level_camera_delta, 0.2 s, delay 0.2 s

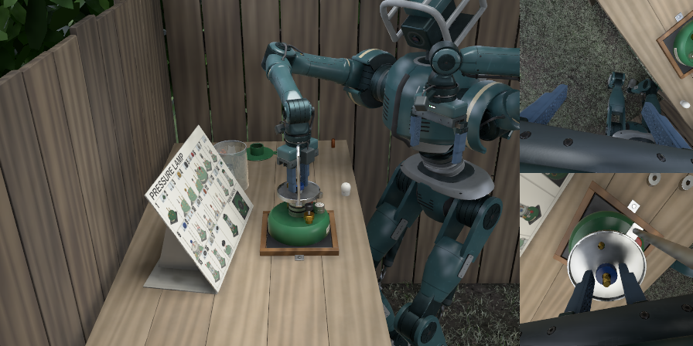R 73 723 1352, 0 100 0, 72 0 70, 37. L 372 549 1175, 0 100 0, -55 0 83, 110. Base. Camera 881, -2 45 89, 100 4 0

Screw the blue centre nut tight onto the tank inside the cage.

R500500500500413500507 L500500500 B500500500
